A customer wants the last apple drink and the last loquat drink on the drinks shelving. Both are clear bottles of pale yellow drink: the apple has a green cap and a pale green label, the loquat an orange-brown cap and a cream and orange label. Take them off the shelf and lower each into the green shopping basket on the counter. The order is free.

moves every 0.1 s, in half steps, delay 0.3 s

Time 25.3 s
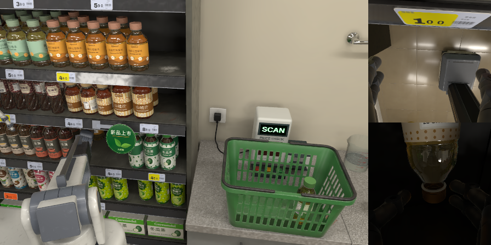C531 R381683588494489599400499494053t500465645i512535646m488535646e390681504 L292667527500600500599500486126t500575645i512426647m488426647e301612504

Rt500504500i500496500m500495500
Rt500504500i500496500m500495500
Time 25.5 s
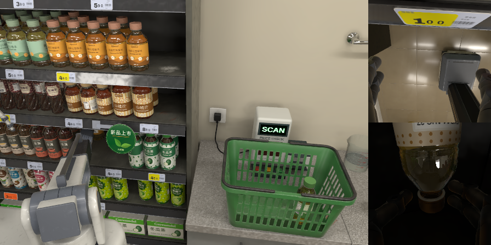C531 R380684592493490599400500493048t500467645i512533646m488532646e389682508 L292667527500600500599500486126t500575645i512426647m488426647e301612504

Rt500504500i500496500
Rt500504500i500496500m500501500
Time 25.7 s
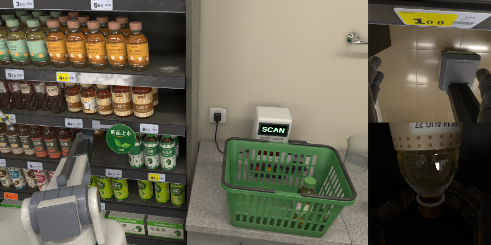C531 R380684593493490599400500493044t500469645i512531646m488530646e389682509 L292667527500600500599500486126t500575645i512426647m488426647e301612504

R500496497502500499500t500504500i500499500
Rt500499500m500499500
